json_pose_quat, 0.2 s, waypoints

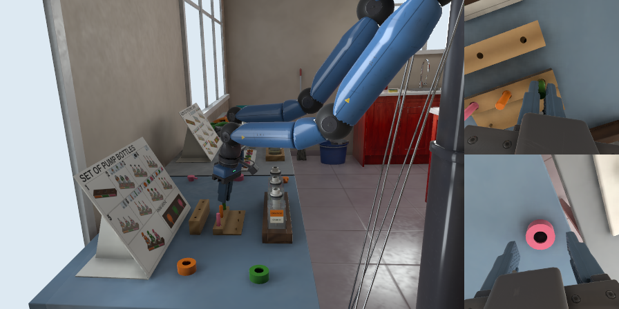R 572 -393 59, 0 0 -100, -26 -97 0, 66. L 583 -28 63, 18 -11 -98, -50 -87 0, 11. Base. Camera 416 1052 499, 12 -96 -26, -99 -11 -5
{"right": {"position": [0.572, -0.393, 0.059], "rotation": [0.000, -0.992, 0.129, -0.002], "gripper": 0.066}, "left": {"position": [0.583, -0.028, 0.063], "rotation": [0.028, 0.961, -0.255, 0.101], "gripper": 0.011}, "base": [0.000, 0.000, 0.000]}

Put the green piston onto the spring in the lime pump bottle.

{"left": {"position": [0.577, -0.028, 0.087], "gripper": 0.000}}
